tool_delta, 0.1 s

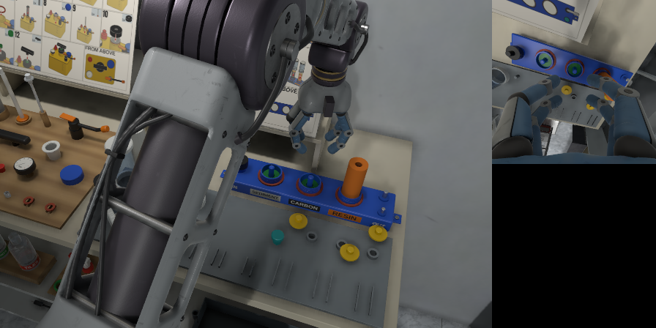R 150 578 627, 1 100 0, 100 -1 1, 39, tips 19 -28 146, 18 28 146, -18 28 146, -18 -28 146. Camera 748, 1 72 70, 100 -2 0

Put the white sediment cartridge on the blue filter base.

R516443500500500492499t500500500i500500500m500500500r500500500
